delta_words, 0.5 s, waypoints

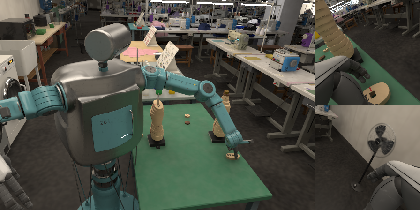R -312 443 386, 24 95 19, 62 0 -78, 96, tips 15 -11 123, 21 103 125, 4 104 125. L 482 832 1044, 31 95 2, 6 0 -100, 63, tips 16 -8 125, 21 -86 126, 4 -86 125. Base. Camera 866, 2 46 89, 100 -4 0

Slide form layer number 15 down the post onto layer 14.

R right 0t500499500i500501500m500500500 L down 16 close 14t500491500i500507500m500506500 B500500500
